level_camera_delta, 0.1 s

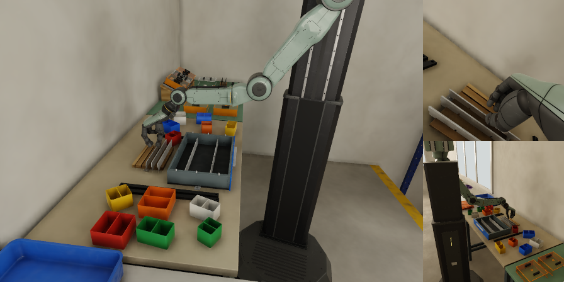R -247 569 1139, 0 100 0, -99 0 11, 13, tips 19 40 149, 31 72 150, 8 72 150, -13 48 80. Base. Camera 653, 2 43 90, 100 -4 0

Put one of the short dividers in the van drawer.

R502524501500500500499t500499500i500500500m500500500r500500500 B500500500
